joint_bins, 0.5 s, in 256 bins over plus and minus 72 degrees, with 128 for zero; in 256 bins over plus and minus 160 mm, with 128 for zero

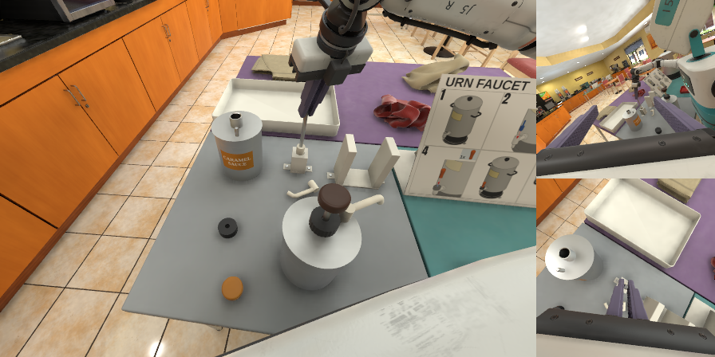R joints 106 51 -91 103 -94 86 53, 539 -241 201, 36 0 -93, 0 -100 0, 9. L joints 10 68 52 99 -35 93 -47, 318 360 467, 37 -92 -10, -89 -33 -31, 128. Torso joints 310. Base. Head -17 50. Camera 144 -23 475, 61 -19 -77, -30 -96 0

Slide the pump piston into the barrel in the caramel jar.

145 115 135 108 142 144 119 0 128 128 128 128 128 128 128 255 129 128 128 128 128 128
